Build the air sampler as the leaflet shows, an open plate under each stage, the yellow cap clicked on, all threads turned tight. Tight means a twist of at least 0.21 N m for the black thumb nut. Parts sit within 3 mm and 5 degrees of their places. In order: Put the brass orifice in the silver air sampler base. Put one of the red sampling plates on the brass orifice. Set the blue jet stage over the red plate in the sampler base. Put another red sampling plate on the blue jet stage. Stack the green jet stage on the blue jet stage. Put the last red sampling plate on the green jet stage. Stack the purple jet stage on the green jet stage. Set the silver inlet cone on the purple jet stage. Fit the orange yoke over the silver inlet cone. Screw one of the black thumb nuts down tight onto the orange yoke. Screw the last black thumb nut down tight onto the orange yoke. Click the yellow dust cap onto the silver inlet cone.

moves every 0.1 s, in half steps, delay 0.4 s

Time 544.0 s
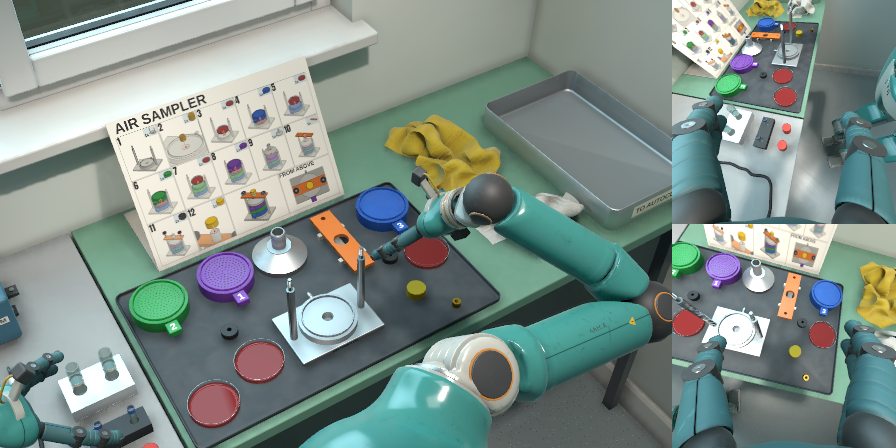C544 R532749505459574553569487571126t500425646i512574647m488574647e615746455 L415743416555557561569511428126t500575645i512426647m488426647e388759325

hold
B500498498
B501494492
B503488485
B505481478
B506475471
B506471465
B506468461
B507466458
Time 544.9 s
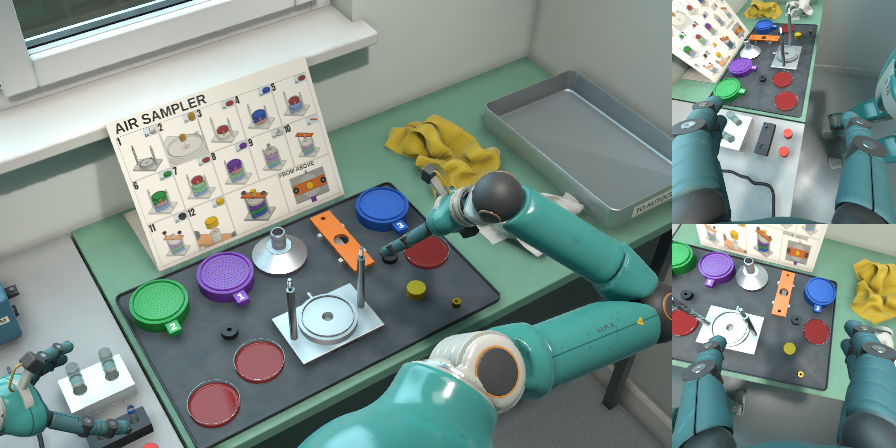C544 R539748508461574555572487568126t500425646i512574647m488574647e621746455 L419743423558557559566511425126t500575645i512426647m488426647e389759334

B507464456
B507464456
B507465457
B507467460
B506470464
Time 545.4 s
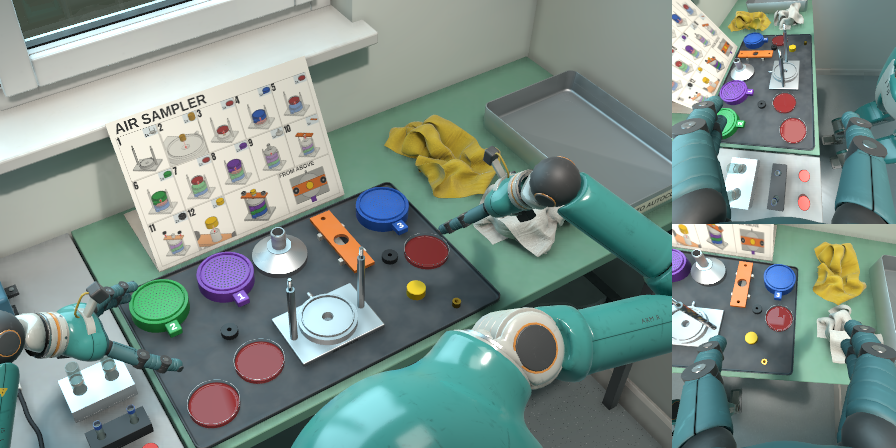C544 R568748519469574560581487557126t500425646i512574647m488574647e642746454 L437743453566557550554511416126t500575645i512426647m488426647e395759369

B505475469
B504480475
B503486482
B502492490
hold
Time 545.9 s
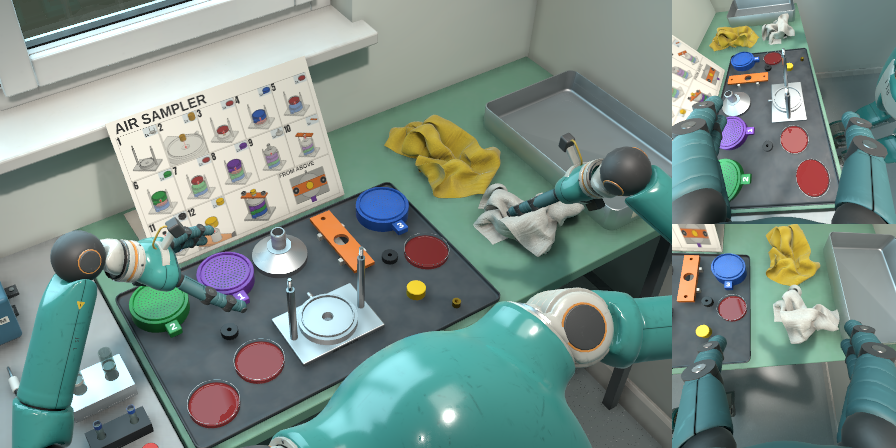C544 R601749525479574564589487544126t500425646i512574647m488574647e662746450 L461743480572557539541511409126t500575645i512426647m488426647e405759401

hold
hold
hold
hold
hold
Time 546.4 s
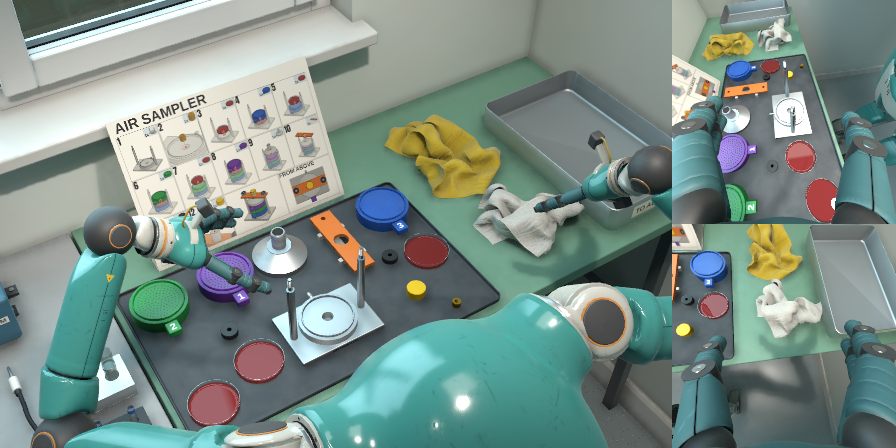C544 R606749526480574564590487542126t500425646i512574647m488574647e666746449 L465743484573557537538511408126t500575645i512426647m488426647e408759409

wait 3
R496502500499498502500
R490506501
R482510503498496503500e496508514
R475514504495492504500e493512524
R470516503494490506500e491516527
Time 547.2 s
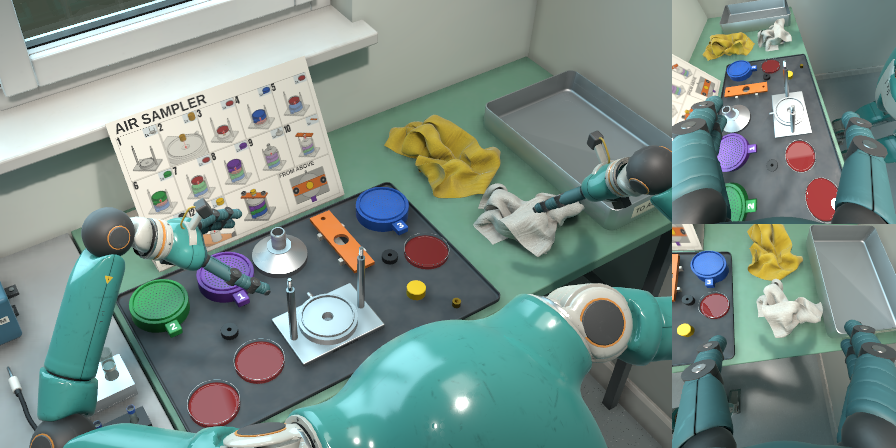C544 R606749525480574564590487542126t500425646i512574647m488574647e666746449 L465743484573557537538511408126t500575645i512426647m488426647e408759409

R464516502493490508500e494518526
R456520499493488508500e490520532
R451520501491486507500e489516538
R444522499491484507500e483516544
R439522496490482508500e483520544
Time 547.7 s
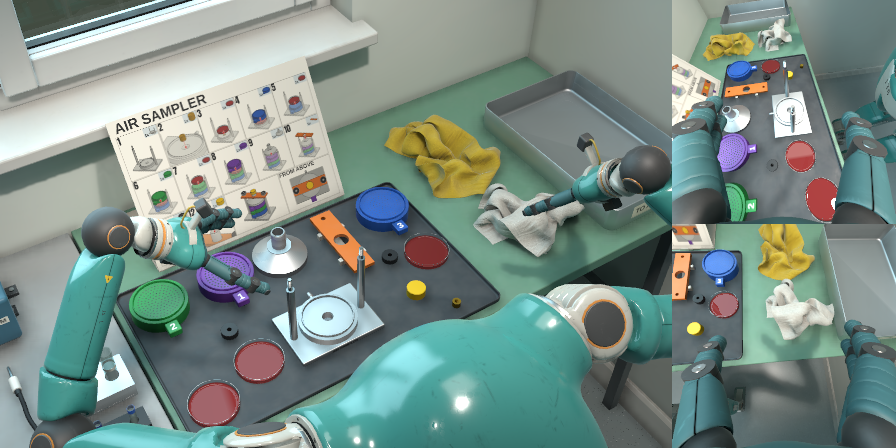C544 R599752526474575560588492548126t500425646i512574647m488574647e665750455 L465743484573557537538511408126t500575645i512426647m488426647e408760409

R434522493489482507500e483516548
R432520492490480506500e477514554
R430518489490478506500e471512557
R428520485489478503500e472510558
R427518482489476503500e470506559
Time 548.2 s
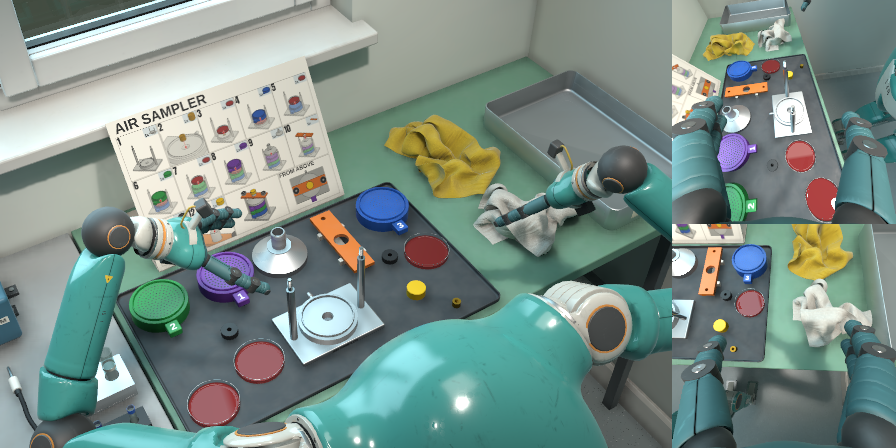C544 R583758525459578548579504561126t500425646i512574647m488574647e661754466 L465744484573557537538511408126t500575645i512426647m488426647e408760409

R429516479490476501500e468502558
R431516475489476498500e465498558
R435516473490476497500e461492558
R439516470491476495500e462486556
R444516469491478492500e463482555
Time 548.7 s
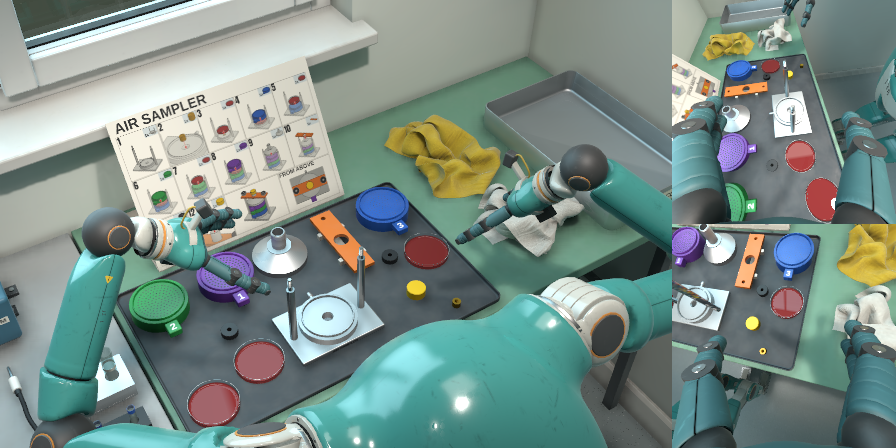C544 R565763521450580532566512574126t500425646i512574647m488574647e653756482 L465743484573557537538511408126t500575645i512426647m488426647e408759409

R450512470492480490500e461476554
R458512473493480489500e462472547
R464516474494482487500e464468544
R472514476495484485500e468462539
R480514479496488484500e470462535
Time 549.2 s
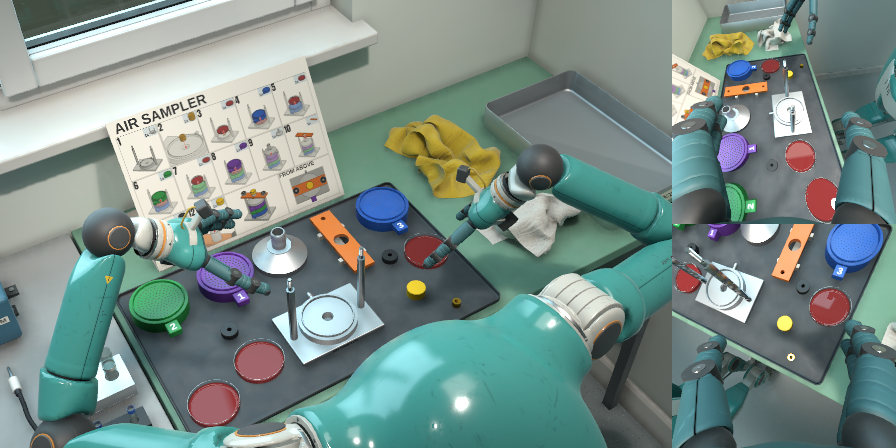C544 R548767513449585514550515585126t500425646i512574647m488574647e642751497 L465743484573557537538511408126t500575645i512426647m488426647e408759409

R485512482498490485500e471458529
R493514484499492483500e476458525
R499512490499494483500e477450519
R504510493497496482500e484454516
R508508498499498483500e484454511
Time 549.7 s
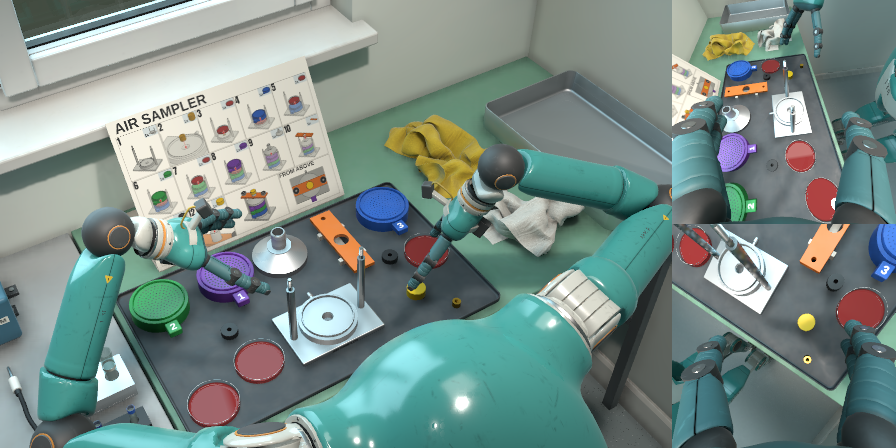C544 R540771507460592504539513591126t500425646i512574647m488574647e633741508 L465743484573557537538511408126t500575645i512426647m488426647e408759409

R512508500499502483500e486452508
R515506502500504484500e493452503
R519504504499504486500e494456499
R520502505499506486500e498464499
R522502506498508487500e498466496
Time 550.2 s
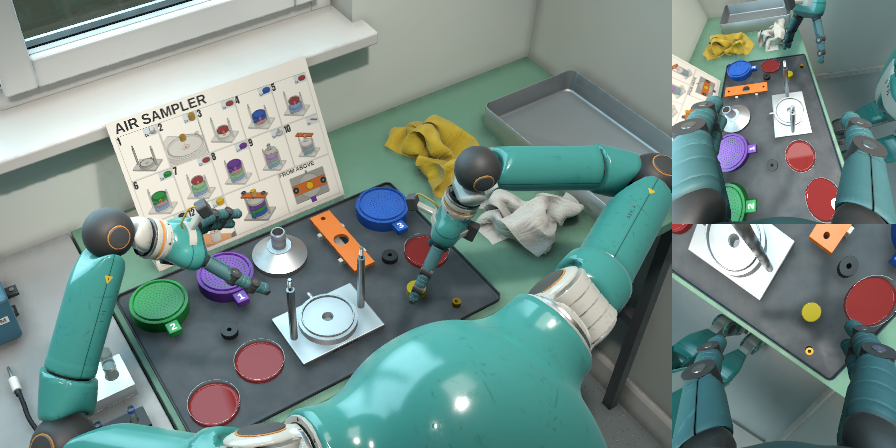C544 R541774505476597501537508593126t500425646i512574647m488574647e628728512 L465743484573557537538511408126t500575645i512426647m488426647e408760409

R522502506500508488500e501468494 Le502496497
R522500506499508490500e501470491
R520500505499508490500e502472492
R519498507500510493500e503478490
R519498504500508493500e505480491
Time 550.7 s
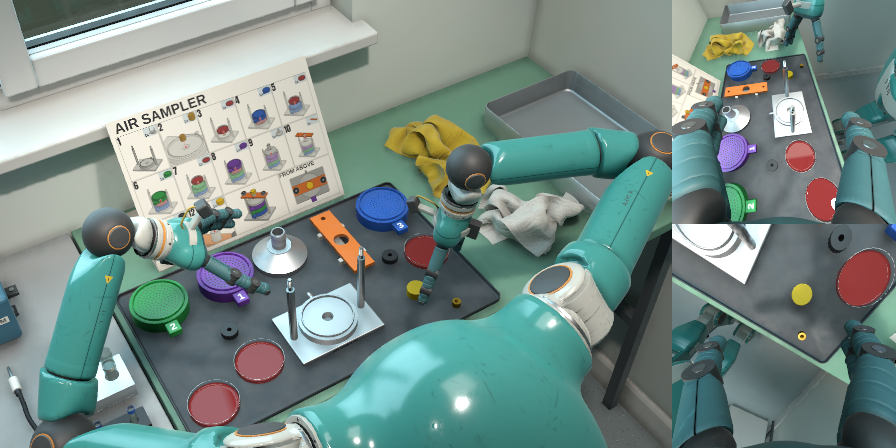C544 R546775506489599501543504590126t500425646i512574647m488574647e628718511 L465743484573557537538511408126t500575645i512426647m488426647e408759408

R517498503499508495500e505484491
R514498504499508495500e504484493
R515500502498508496500e505490491
R512498503499506497500e505490491
R511498502499504497500e504490493
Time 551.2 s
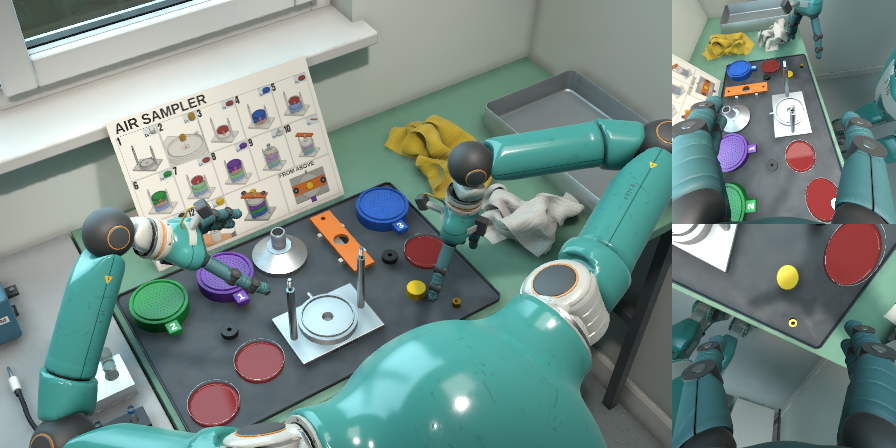C544 R552775507496600501550501587126t500425646i512574647m488574647e629712508 L465743484573557537538511408126t500575645i512426647m488426647e408759408

R507498500499504497500
R504500500
R504502500
R502500501
hold
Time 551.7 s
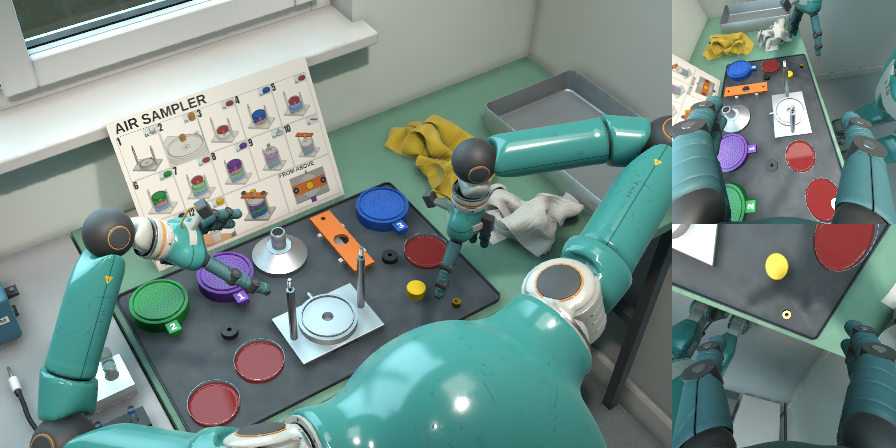C544 R555774508499600500555500583126t500425646i512574647m488574647e630709507 L465743484573557537538511408126t500575645i512426647m488426647e408759409

hold
R500504500t500501500i500499500m500499500 Lt500499500i500501500m500501500
R500524500t500509500i500491500m500491500 L493502500496492502500t500491500i500509500m500509500
R501548498t500512500i500488500m500488500 L484506500494484506500t500488500i500512500m500512500
R501568498500502500500t500511500i500489500m500489500 L476510497491476507500t500489500i500511500m500511500
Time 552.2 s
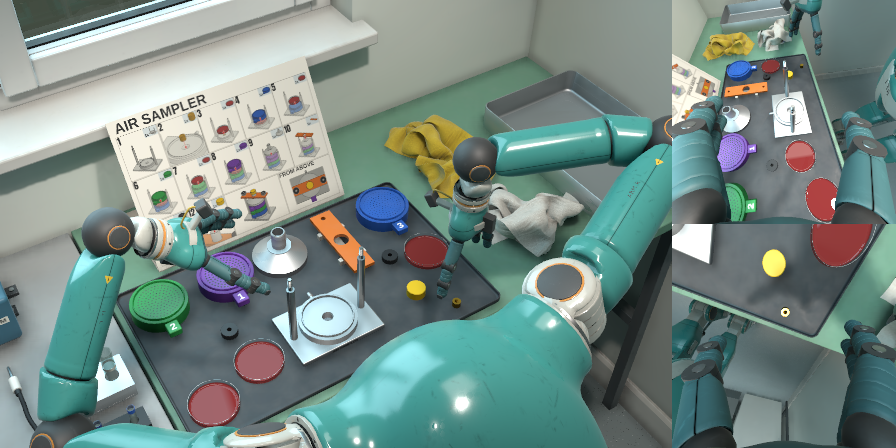C544 R556775508500600500556500583126t500425646i512574647m488574647e630709506 L465743484573557537538511408126t500575645i512426647m488426647e408759409

R500578500t500508499i500490499m500490499 L472512497490470508500t500491500i500509500m500509500
R500566500t500507500i500489500m500489500 L469512498488468509500t500494500i500504500m500504500
R500542500500500500500t500506500i500489500m500489500 L468514499487466511500t500497500i500500499m500500499
R501524498t500506500i500488500m500488500 L468514499487466511500t500497502i500507501m500507501
R501512498t500507500i500489500m500489500 L468512499488466512500t500502500i500502500m500502500
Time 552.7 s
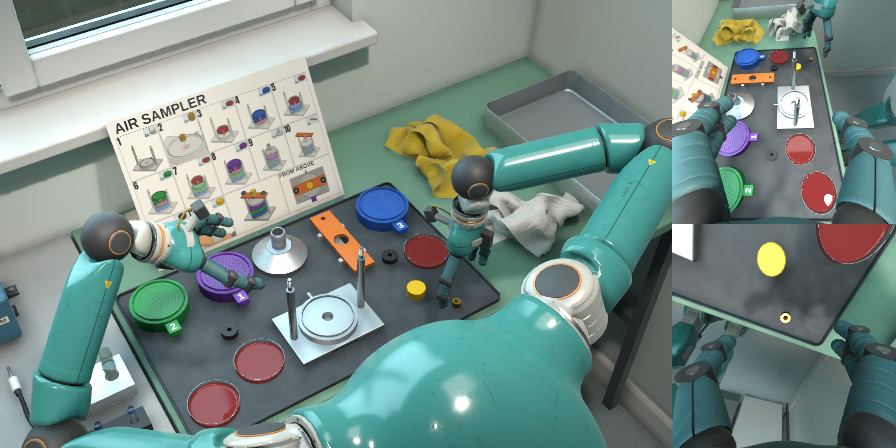C544 R556788508500600500557500582105t500438646i512560647m488560647e629714509 L460745484563563545553508415106t500562646i512439647m488439647e405757404

R500506500t500507500i500489500m500489500 L468512499487466511500t500496501i500506501m500506501
Rt500508500i500488500m500488500 L468514499488466509500t500481500i500514501m500514501
Rt500509500i500488500m500488500 L468514499487466506500t500497500i500502500m500502500
Rt500509500i500488500m500488500 L468514499484466504500t500504498i500496499m500496499
R500500500t500509500i500488500m500488500 L467512501482466503500
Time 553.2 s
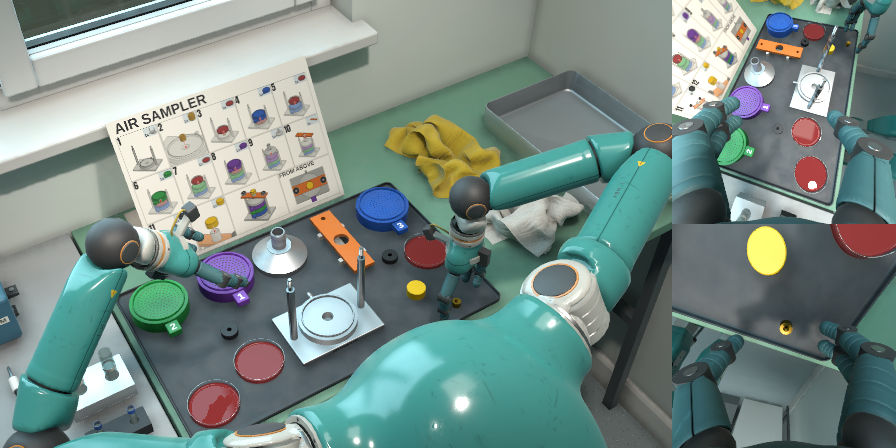C544 R556795508500600500557500582077t500449646i512542647m488542647e628716510 L450750484539575554578505437096t500558647i512445647m488445647e402750398

Rt500509500i500488500m500488500 L467514501485466502500
Rt500512500i500489500m500489500 L467514501485466502500
Rt500512500i500494500m500494500 L468514499485466502500
Rt500512500i500495500m500495500 L469512500485468502500
Rt500512500 L469512500485470502500
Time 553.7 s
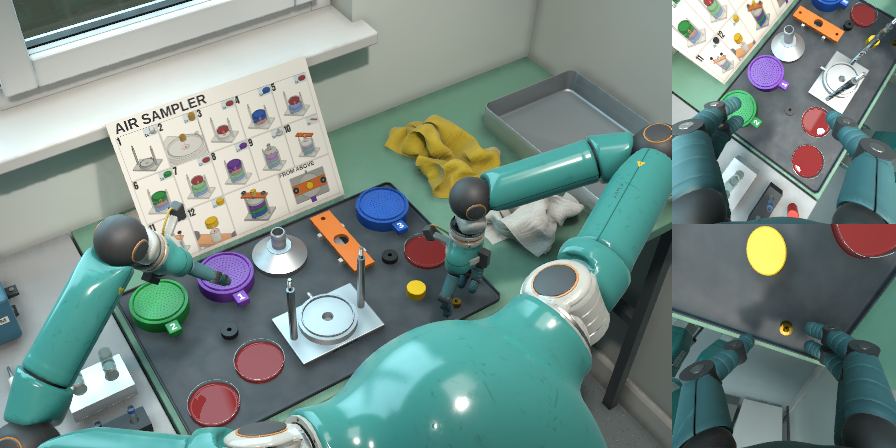C544 R556795508500600500557500582046t500462646i512525647m488525647e628716510 L441754484519584551593501464097t500558645i512444647m488444647e401744397

Rt500508498i500492498m500492498 L476510502487476502500
Rt500503500i500499500m500499500 L483508501492482502500
Rt500503500i500501500m500501500
hold
Rt500502500 L500500500500500500500
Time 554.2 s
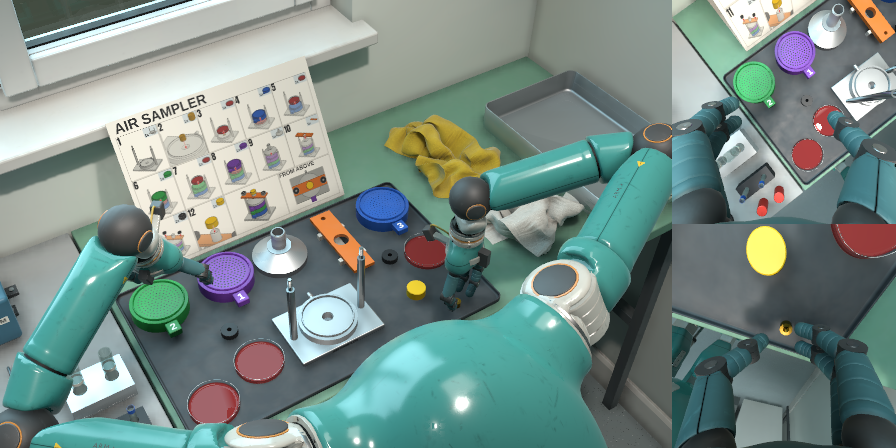C544 R556795508500600500557500582024t500477646i512518647m488518647e628716510 L433756484505590544599500489098t500558645i512443647m488443647e401740400

hold
R500502500
R496508502
R494516506t500504500i500496500m500496500e489500507
R495520504t500505500i500495500m500495500
R499518502t500505500i500495500m500495500
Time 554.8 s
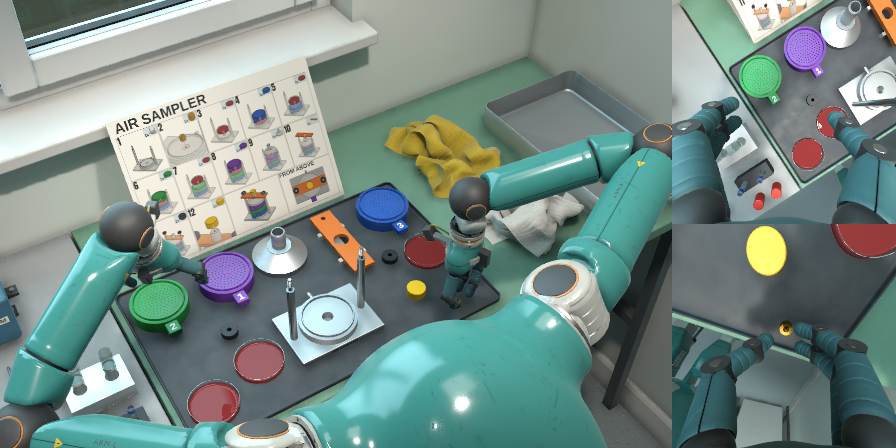C544 R556795508500600500557500582022t500480646i512519647m488519647e628716510 L432757484503591542600500493098t500558645i512443647m488443647e401740400

R500512500t500505500i500495500m500495500
R500504500t500505500i500495500m500495500
Rt500505500i500495500m500495500
Rt500501500i500497500m500494500
Rt500503499i500497499m500498499
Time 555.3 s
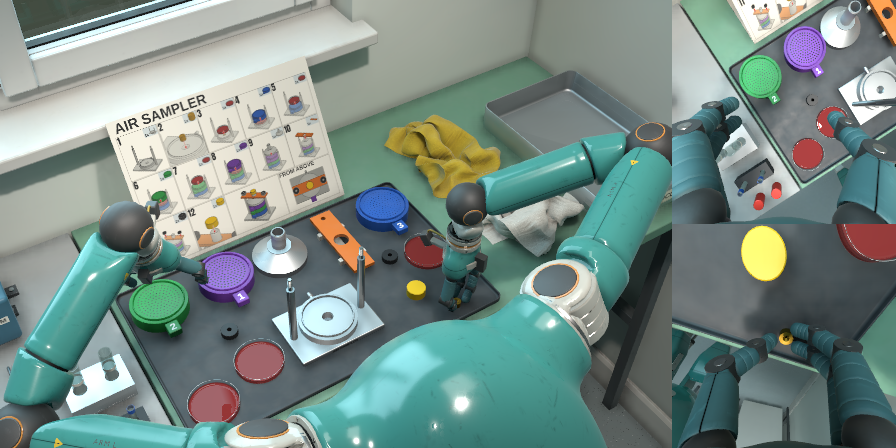C544 R555799509500600500557500582012t500485645i512514647m488514647e626717512 L432757484503591542600500493098t500558645i512443647m488443647e401740401

Rt500506497i500495498m500496498
Rt500510496i500493497m500495497
Rt500508497i500495498m500496498
R500496500t500508497i500494498m500494498
R500478500
R499454502
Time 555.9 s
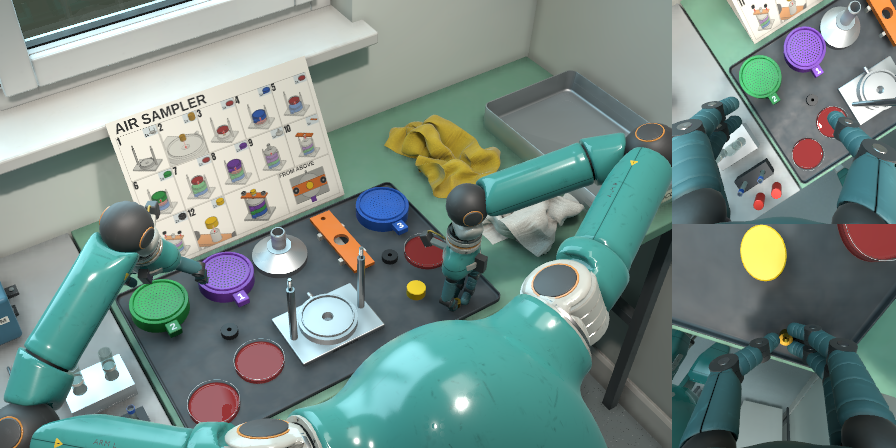C544 R555799509500600500557500582007t500487646i512511647m488511647e626717512 L432757484503591542600500493098t500558645i512443647m488443647e401740400

R496426500i500494497
R489408498t500508497m500493497
R477400496500498500500i500493497
R464402495t500509497m500492497
R447414492498494499500t500510496 L500500500
